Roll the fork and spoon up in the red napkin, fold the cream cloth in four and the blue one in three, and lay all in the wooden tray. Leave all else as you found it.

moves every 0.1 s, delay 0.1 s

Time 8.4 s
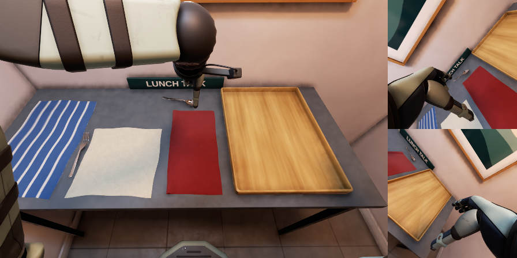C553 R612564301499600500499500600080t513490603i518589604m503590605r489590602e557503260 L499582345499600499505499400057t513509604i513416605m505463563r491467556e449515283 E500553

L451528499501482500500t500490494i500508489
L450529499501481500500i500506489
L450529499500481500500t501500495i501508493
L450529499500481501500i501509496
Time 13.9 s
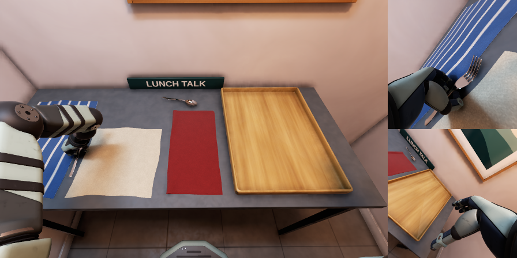C553 R612564301499600500499500600080t513490603i518589604m503590605r489590602e557503260 L384663346497600500600503500005t515474590i515451591m505463562r492467555e415567304 E500553

Lt500497500i500504501
Lt500497500i500504500
Lt500496500i500504500
Lt500501500i500504500
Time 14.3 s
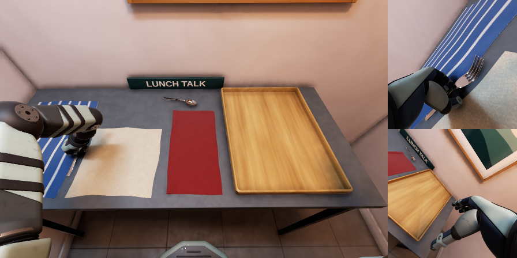C553 R612564301499600500499500600080t513490603i518589604m503590605r489590602e557503260 L384663346497600500600503500000t514471590i516455591m505464562r492467555e415567304 E500553

Lt500501500i500499501
L501500498t500497499i500501500r499500499
L501495498t500495498i500502499m500500497r500500497
L500488498
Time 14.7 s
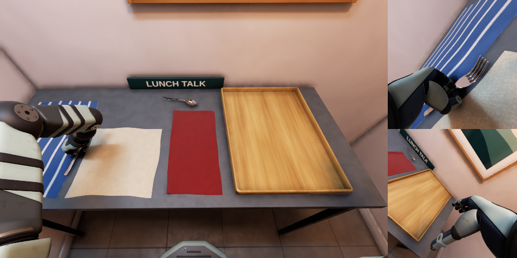C553 R612564301499600500499500600080t513490603i518589604m503590605r489590602e557503260 L384663346497600500600503500000t514470590i516457591m505464562r492467555e415567304 E500553

L500483499i501503499
L500478499t501498500m500500497r500500498
L500474499i500501500r500500498
L500472499r500499498
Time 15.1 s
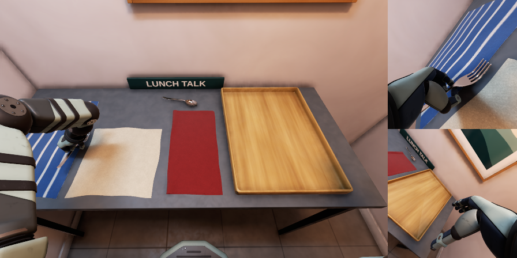C553 R612564301499600500499500600080t513490603i518589604m503590605r489590602e557503260 L384655346497600500600503500000t514468589i517458591m505463558r492467552e414561302 E500553

L500473499i500502499
L500481499
hold
hold
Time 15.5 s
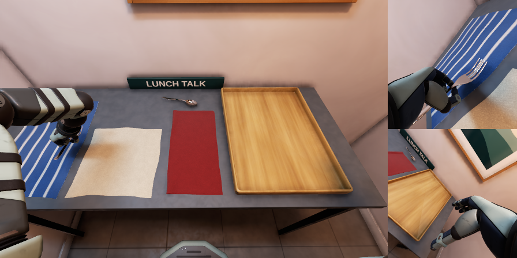C553 R612564301499600500499500600080t513490603i518589604m503590605r489590602e557503260 L384646346497600500600503500000t515468590i516458591m505463557r492466550e413554300 E500553

hold
L516501498500506500500m500500501
L533501497500512500500
L544500496500515500500
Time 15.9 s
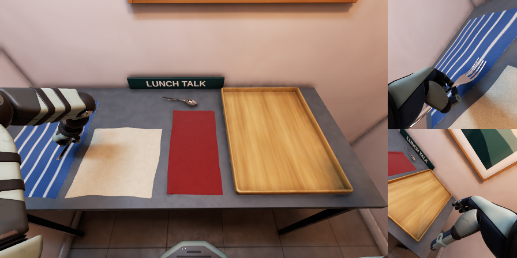C553 R612564301499600500499500600080t513490603i518589604m503590605r489590602e558503260 L388646345497600500600503494000t515468590i516458591m505464557r492466550e414553300 E500553

L546500496500516499500e507491500
L546501496500517499500
L544502496500517500500
L544502496500516500500
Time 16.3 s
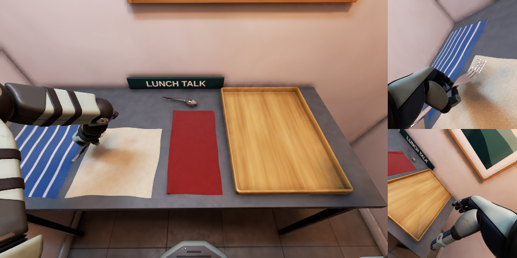C553 R612564301499600500500500600080t513490603i518589604m503590605r489590602e557503260 L407646344497600501596503471000t515468590i516458591m505464557r492466550e417549300 E500553

L546501496500516499500
L546501496500517499500
L545501495500517500500
L544501495500516500500
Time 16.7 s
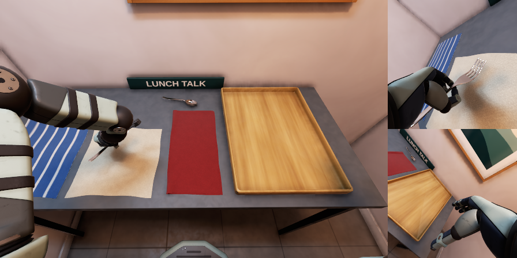C553 R612564301499600500499500600080t513490603i518589604m503590605r489590602e557503260 L425646343498600501586503449000t515468590i516458591m505464557r492466550e425546302 E500553

L545501496500516499500
L545501496500517499500
L544501496500517500500e521501504
L544501496500516500500
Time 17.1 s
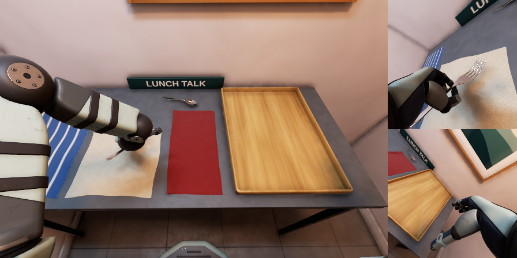C553 R612564301499600500499500600080t513490603i518589604m503590605r489590602e557503260 L444646342498600502571502430000t515468590i516458591m505464557r492466550e434545304 E500553

L544502496500516499500
L545502495500517499500
L545501495501517500500
L545501496501517500500
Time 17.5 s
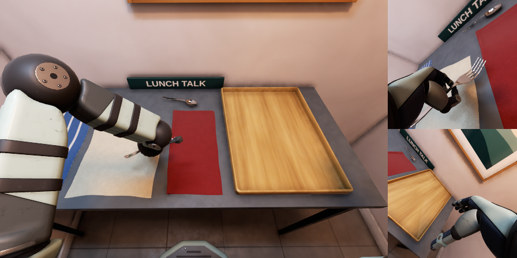C553 R612564301499600500499500600080t513490603i518589604m503590605r489590602e557503260 L463646340499600502552502415000t515468590i516458591m505464557r492466550e444545305 E500553

L544501496500516500500
L544501496500516499500
L544501496500517499500e519503499
L544501496500517500500e518504499
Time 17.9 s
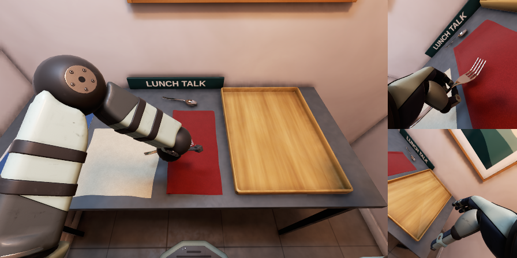C553 R612564301499600500499500600080t513490603i518589604m503590605r489590602e557503260 L481647339500600502531502405000t515468590i516458591m505464557r492466550e454545305 E500553

L543500496500516500500
L542500496501516500500
L538501496501515499500
L523501497500509499500
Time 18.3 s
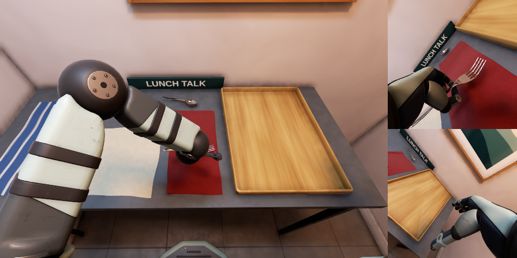C553 R612564301499600500499500600080t513490603i518589604m503590605r489590602e557503260 L499647338500600503507503400000t515468590i516458591m505464557r492466550e462547304 E500553

L508500499
L500500499
hold
L499502499
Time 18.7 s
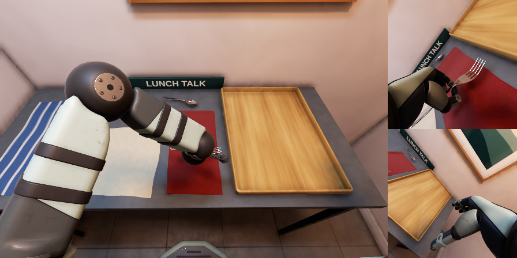C553 R612564301499600500499500600080t513490603i518589604m503590605r489590602e557503260 L504647338500600502502502400000t515468590i516458591m505464557r492466550e465547304 E500553

L499511500500498500500
L499521500500497500500
L500523499
L500520499501499500500
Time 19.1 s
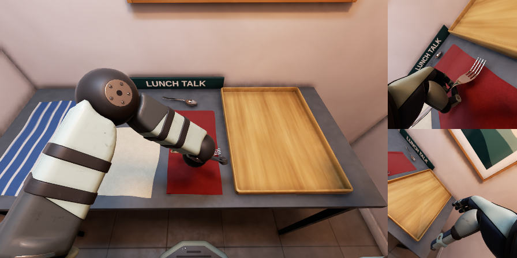C553 R612564301499600500499500600080t513490603i518589604m503590605r489590602e557503260 L503652338500600502505502400000t515468590i516458591m505464557r492466550e466551305 E500553

L499517499
L499515499
L499515499e499514504
L499514499e496516505
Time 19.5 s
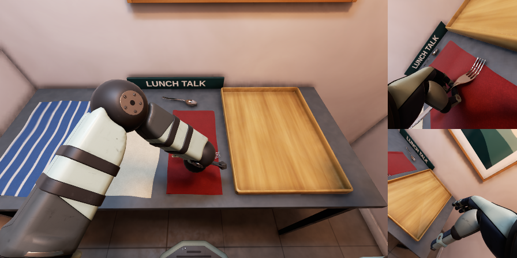C553 R612564301499600500499500600080t513490603i518589604m503590605r489590602e557503260 L504659338500600503505503400000t515468590i516458591m505464557r492466550e469557306 E500553

L499509499
hold
hold
hold
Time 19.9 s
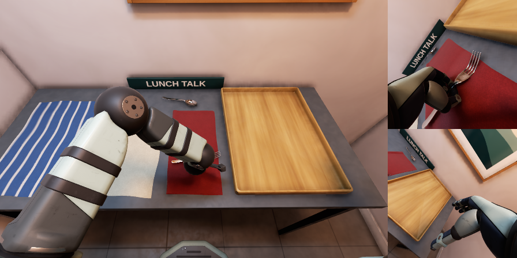C553 R612564301499600500499500600080t513490603i518589604m503590605r489590602e557503260 L503662338500600503505503400000t515468590i516458591m505464557r492466550e468561307 E500553

hold
hold
L499500500
hold
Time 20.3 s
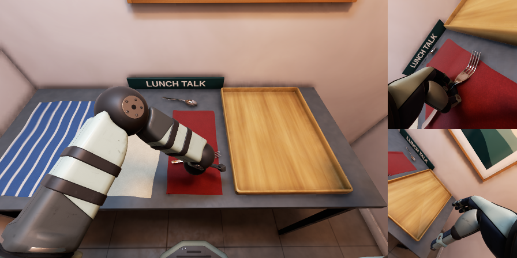C553 R612564301499600500499500600080t513490603i518589604m503590605r489590602e557503260 L503662338500600503505503400000t515468590i516458591m505464557r492466550e468561307 E500553

hold
hold
L499501499t500499499i500500499r499500501
Lt500505501i499493500m500500502r499500502
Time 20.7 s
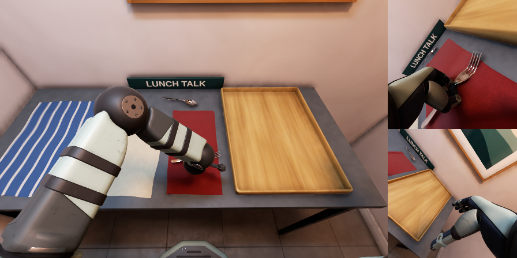C553 R612564301499600500499500600080t513490603i518589604m503590605r489590602e557503260 L503662338500600503505503400000t515468590i516458591m505464557r492466550e468561307 E500553

Lt499510501i498486501m500501503r500501504
Lt499512501i498484501m500501503r500501504
Li498488500m500500502
Li499492499m500499502
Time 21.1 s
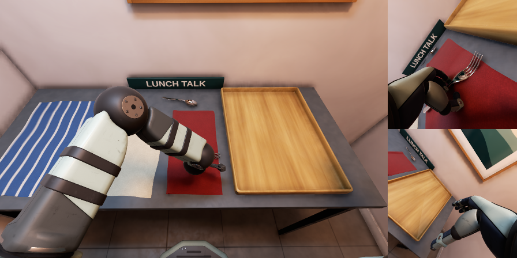C553 R612564301499600500499500600080t513490603i518589604m503590605r489590602e557503260 L503662338500600503505503400011t514478591i514443592m505464560r492467554e468561307 E500553

Lm500499502
L499500499i500501500
hold
hold
hold
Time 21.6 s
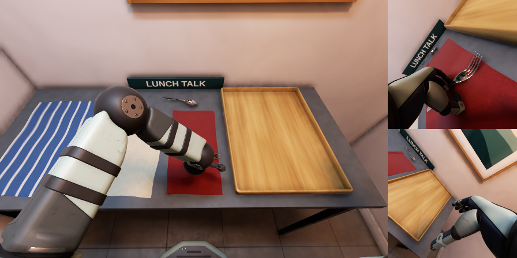C553 R612564301499600500499500600080t513490603i518589604m503590605r489590602e557503260 L503662338500600503505503400016t514480591i514440591m505463562r491467555e468561307 E500553

L500500499
L500499499
L500497499
L499489499
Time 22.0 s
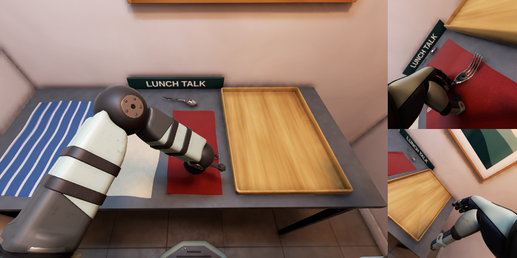C553 R612564301499600500499500600080t513490603i518589604m503590605r489590602e557503260 L503662338500600503505503400016t514480591i514441591m505463562r491467555e468561307 E500553

L499479499
L499469499
L499464499
L500470499
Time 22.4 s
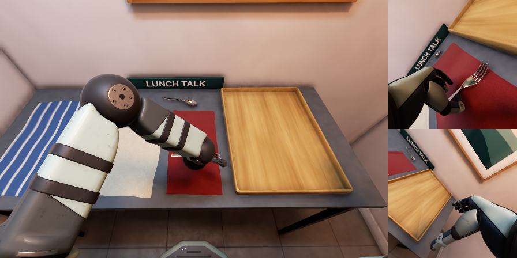C553 R612564301499600500499500600080t513490603i518589604m503590605r489590602e557503260 L503652338500600503505503400016t514480591i514441591m505463562r491467555e466554306 E500553

L500485499
hold
hold
hold
